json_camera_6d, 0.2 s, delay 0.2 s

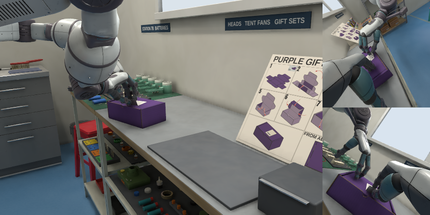R -126 -35 1171, 41 61 68, 44 -78 44, 3, tips 21 46 153, 30 69 155, 6 70 155. L -206 -69 1312, 3 92 39, -63 -28 72, 119, tips 21 14 152, 30 -129 154, 6 -130 154. Base. Camera 368, -6 -96 -26
{"right": {"position": [-0.126, -0.035, 1.171], "rotation": [-0.802, -0.118, 0.585, 0.437, -0.784, 0.441], "gripper": 0.003, "thumb": [0.021, 0.046, 0.153], "index": [0.030, 0.069, 0.155], "middle": [0.006, 0.070, 0.155]}, "left": {"position": [-0.206, -0.069, 1.312], "rotation": [-0.776, 0.265, -0.573, -0.630, -0.283, 0.723], "gripper": 0.119, "thumb": [0.021, 0.014, 0.152], "index": [0.030, -0.129, 0.154], "middle": [0.006, -0.130, 0.154]}, "base": [0.000, 0.000, 0.000]}

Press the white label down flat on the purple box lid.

{"right": {"position": [-0.126, -0.033, 1.171], "rotation": [-0.802, -0.118, 0.585, 0.437, -0.784, 0.441], "gripper": 0.000, "thumb": [0.022, 0.056, 0.151], "index": [0.030, 0.063, 0.153], "middle": [0.006, 0.065, 0.154]}, "left": {"position": [-0.207, -0.065, 1.314], "rotation": [-0.775, 0.261, -0.575, -0.631, -0.299, 0.716], "gripper": 0.119, "thumb": [0.021, 0.013, 0.152], "index": [0.030, -0.130, 0.153], "middle": [0.006, -0.127, 0.156]}, "base": [0.000, 0.000, 0.000]}
